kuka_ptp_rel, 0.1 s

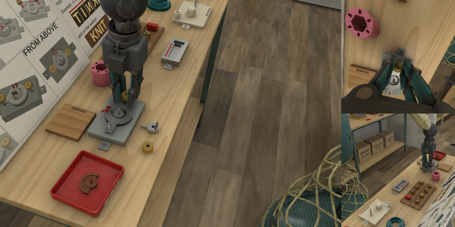R joints 139 3 0 99 -2 -41 121, 776 -248 52, 0 0 -100, -85 53 1, 22. Torso joints 571. Camera 851 293 567, -22 -65 -73, -97 24 8

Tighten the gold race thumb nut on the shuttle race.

PTP_REL {A1 0.03, A2 -0.22, A3 -0.22, A4 0.05, A5 0.53, A6 0.18, A7 1.04}
GRIP(35.6)
